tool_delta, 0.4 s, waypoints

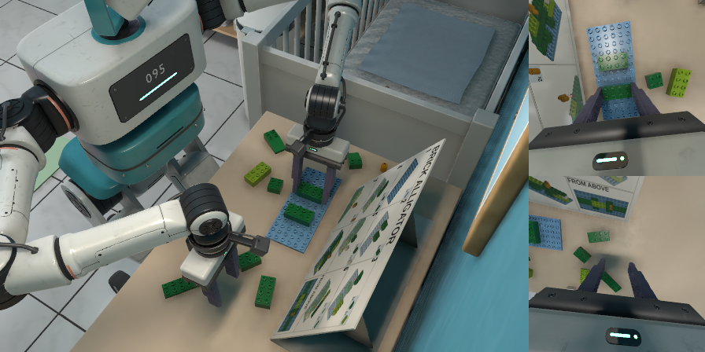R -109 860 400, 1 100 0, -46 0 -89, 54. L 72 949 676, -7 99 -14, -89 0 45, 63. Base. Camera 977, -3 79 61, 100 4 0

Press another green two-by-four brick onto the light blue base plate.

R500500500 L498500518499500500490 B500500500
